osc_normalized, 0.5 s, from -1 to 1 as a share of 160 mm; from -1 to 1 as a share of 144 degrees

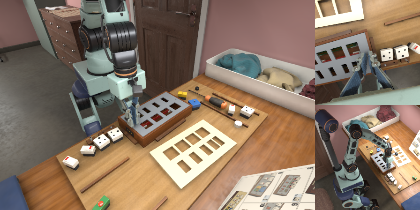R 385 -42 867, 0 0 -100, 13 -99 0, 8. Base. Camera 802 -225 1278, -65 45 -61, 58 82 -1

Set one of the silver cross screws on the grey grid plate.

[0.000, 0.000, 0.000, 0.000, 0.000, 0.000, 0.67, 0.000, 0.000, 0.000]
